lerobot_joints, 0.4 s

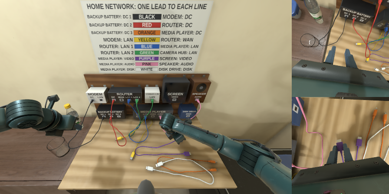R joints 50 27 -71 95 31 -111 125, 471 -193 60, 18 -47 -86, -93 -36 0, 19. L joints 110 82 -115 133 64 -67 57, 416 318 219, 49 0 -87, 2 -100 0, 30. Torso joints 492. Base. Head 0 34. Camera 118 0 589, 83 0 -56, 0 -100 0
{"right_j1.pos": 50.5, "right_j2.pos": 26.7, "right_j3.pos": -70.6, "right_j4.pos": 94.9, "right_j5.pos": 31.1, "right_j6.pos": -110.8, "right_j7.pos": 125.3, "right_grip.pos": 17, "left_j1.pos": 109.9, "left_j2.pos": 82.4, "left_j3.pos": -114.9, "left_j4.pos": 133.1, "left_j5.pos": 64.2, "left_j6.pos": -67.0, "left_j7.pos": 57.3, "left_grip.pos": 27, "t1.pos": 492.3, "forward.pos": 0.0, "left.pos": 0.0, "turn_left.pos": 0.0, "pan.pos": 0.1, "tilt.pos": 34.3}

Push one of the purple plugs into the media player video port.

{"right_j1.pos": 52.9, "right_j2.pos": 25.3, "right_j3.pos": -74.5, "right_j4.pos": 98.0, "right_j5.pos": 29.5, "right_j6.pos": -106.3, "right_j7.pos": 114.4, "right_grip.pos": 0, "left_j1.pos": 109.9, "left_j2.pos": 82.4, "left_j3.pos": -114.9, "left_j4.pos": 133.1, "left_j5.pos": 64.2, "left_j6.pos": -67.0, "left_j7.pos": 57.3, "left_grip.pos": 27, "t1.pos": 492.3, "forward.pos": 0.1, "left.pos": 0.0, "turn_left.pos": 0.0, "pan.pos": 0.1, "tilt.pos": 34.2}
